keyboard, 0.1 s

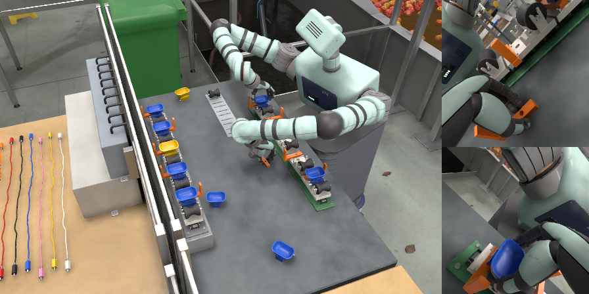R 152 969 1344, -1 100 8, 94 -2 34, 61, tips 12 5 105, 17 80 107, 3 77 105. L 148 1041 1045, 0 100 0, -90 0 -43, 19, tips 13 -24 105, 18 -55 105, 3 -56 105. Base. Camera 1904, -1 68 73, 100 2 0

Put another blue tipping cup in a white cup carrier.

R> z2 L> x8 thumb 0 -2 0 index 0 2 0 middle 0 2 0
